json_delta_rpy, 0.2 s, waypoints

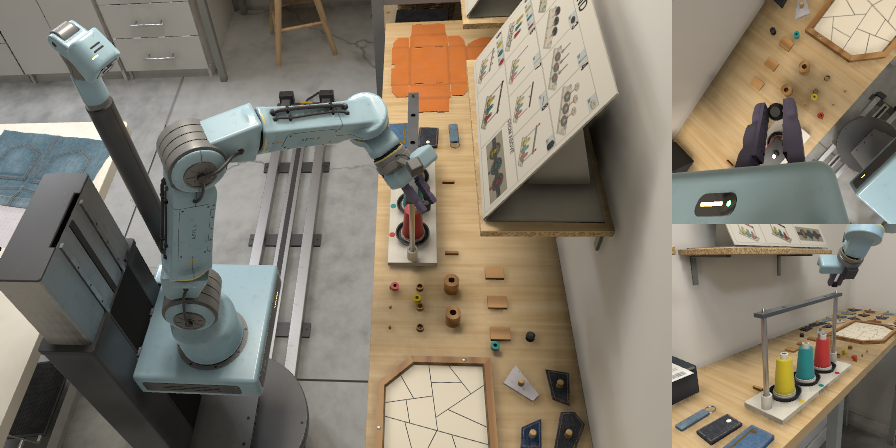R 543 100 252, 54 -45 -71, -66 -75 -3, 17. Base. Camera 538 -698 1169, -13 63 -77, 99 9 -10

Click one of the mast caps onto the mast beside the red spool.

{"arm": {"position": {"x": -19.2, "y": 32.2, "z": 10.9}, "rotation": {"roll": -1.0, "pitch": 0.4, "yaw": -2.0}, "grip": 0.00}, "base": {"forward": 0.0, "left": 0.1, "turn_left": 0.0}}
